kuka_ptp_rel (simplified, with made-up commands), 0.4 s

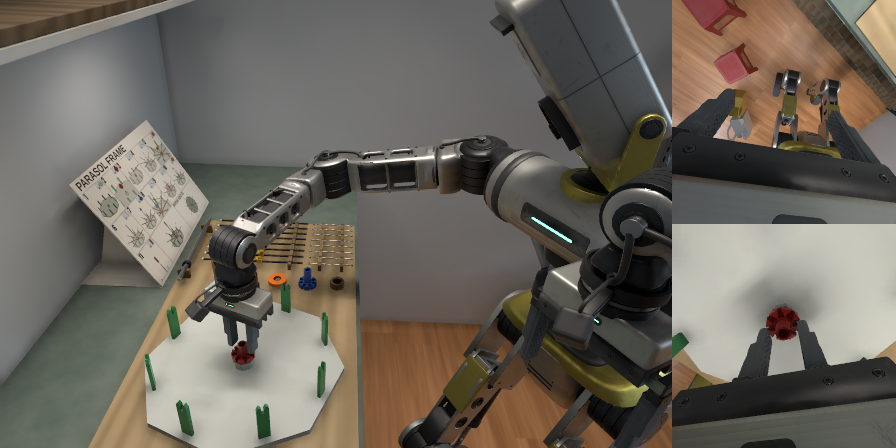R joints 75 40 -81 78 79 -87 -4, 526 -242 77, 0 0 -100, 65 -76 0, 32. L joints 119 58 -82 129 123 -104 77, 282 199 322, 0 0 -100, 0 -100 0, 110. Torso joints 367. Base. Camera 650 372 701, -38 -77 -52, -90 43 3

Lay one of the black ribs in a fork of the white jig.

R: PTP_REL {A1 6.23, A2 6.92, A3 0.67, A4 6.72, A5 4.93, A6 -6.05, A7 -12.02}
L: PTP_REL {A1 0.06, A2 -0.18, A3 0.02, A4 -0.12, A5 0.07, A6 -0.05, A7 0.08}
